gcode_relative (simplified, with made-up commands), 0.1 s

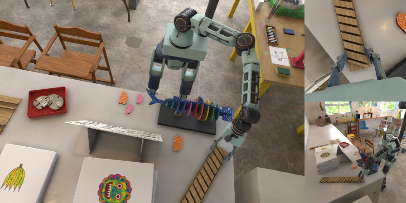R 673 275 35, 37 -20 -91, -46 -89 0, 67. Base. Camera 1120 -94 1100, -55 -1 -83, -15 98 9

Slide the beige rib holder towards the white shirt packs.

G91 G1 X11.1 Y-14.1 Z0.3 A0.0 B0.0 C2.6 S55.9
